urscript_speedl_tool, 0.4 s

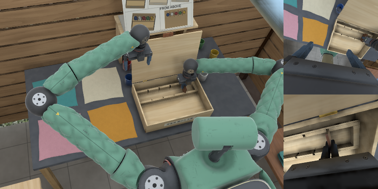R 369 1398 1006, 0 100 0, 96 0 29, 5. L 50 1046 875, 0 100 0, 94 0 35, 110. Base. Camera 1450, 6 83 55, 100 -7 0

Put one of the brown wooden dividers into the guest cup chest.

speedl(in_tool([0.000, 0.001, 0.013, 0.00, 0.00, 0.00]), a=5) # right
rq_move(255) # right
speedl(in_tool([0.000, 0.000, 0.000, 0.00, 0.00, 0.00]), a=5) # left
rq_move(0) # left
set_base([0.000, 0.000, 0.000])
